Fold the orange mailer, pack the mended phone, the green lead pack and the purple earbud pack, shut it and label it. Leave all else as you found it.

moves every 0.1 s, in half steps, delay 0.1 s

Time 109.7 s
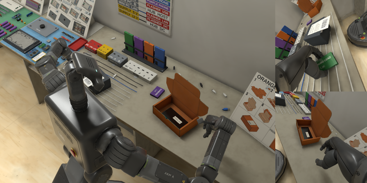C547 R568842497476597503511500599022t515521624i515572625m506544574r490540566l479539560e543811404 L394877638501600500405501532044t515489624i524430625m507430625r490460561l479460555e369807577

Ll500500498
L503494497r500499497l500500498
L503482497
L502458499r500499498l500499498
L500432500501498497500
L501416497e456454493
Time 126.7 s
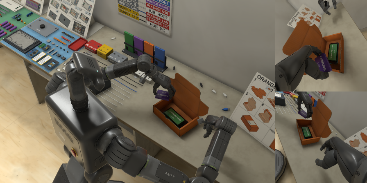C547 R568843497476597503511500599022t515521624i515572625m506544574r490540566l479539560e543810404 L522848562502600500406502533069t514496625i524412626m506412625r490457556l478458551e425822572

L535500456500542500500
L534504459500540500500
L537520455500532500500
L539544454500522500500
L529576467
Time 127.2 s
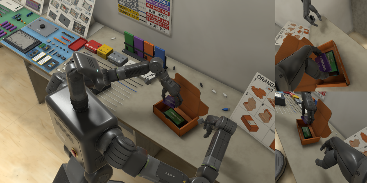C547 R568843497475597503511500599022t515521624i515572625m506544574r490540566l479539560e543810404 L531850551501600499422501563069t514496625i524412626m506412625r490457556l478458551e439820568

L514598487499504498500
L500588500
L496558502
L498526501t502477499
L497510499
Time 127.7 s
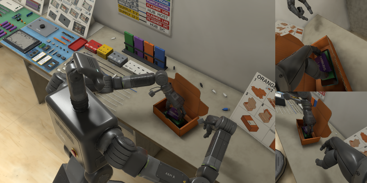C547 R568843497475597503511500599022t515521624i515572625m506544574r490540566l479539560e543810404 L535869547501600498426502567069t514496625i524412626m506412625r490457556l478458551e442825561

hold
hold
Lt501482499i500509499m500508499
Lt500494500i500503500m500503500
L496502500t500501500i500499500m500499500
Lt500501500i500498500m500498500
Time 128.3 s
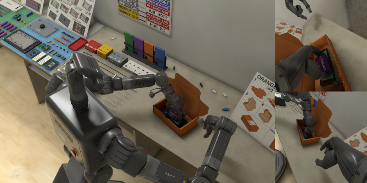C547 R568843497475597503511500599022t515521624i515572625m506544574r490540566l479539560e543810405 L536870546501600499426502567070t515498624i524412625m506412625r490457556l478458551e442825560

L496500502t500501500i500498500m500498500
Lt500502500i500498500m500498500
Lt500505500i500494500m500493500r500501501l500501501
Lt500506500i500494500r500501504
Lt501507500l500502505
Lr500501507l501501504
Lt501503500i500499500l501502504
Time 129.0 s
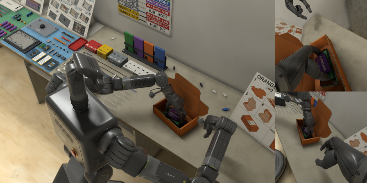C547 R568843497475597503511500599022t515521624i515572625m506544574r490540566l479539560e543810404 L536871546501600499426502567085t514504624i524404625m506404625r490458559l478460553e442825560

Lr500501505l501501504
L498494501t500499500l500500504
L498474501t500496500i500502500m500502500
L498448501t500492501i500504500m500504500r500500498l500499499
L499424503t500489502i499505501m500505501r500500497l501500497
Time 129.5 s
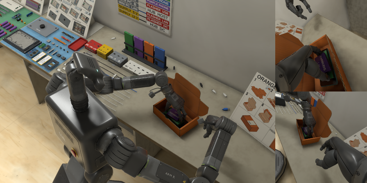C547 R568843497475597503511500599022t515521624i515572625m506544574r490540566l479539560e543810404 L536869547501600499425502567086t515505624i524404625m506403625r490460566l478461559e442825560

L495414504t500501500i500498500m500498500r500500501l501500501
L476414515t500504499r500500502l500500502
L454426525500498500500l500500502
L448448536496486500500e452492539
L456470539491472500500
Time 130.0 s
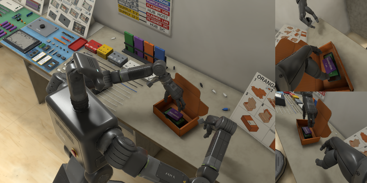C547 R568843496475597503511500599022t515521624i515572625m506544574r490540566l479539560e543810404 L532850549502600499425502566084t515502625i524404626m506403625r490460566l479461559e440820567

L461482541487464499500
L462482543487462499500
L461482541487462499500
L461482541487462499500
L461482541488462499500
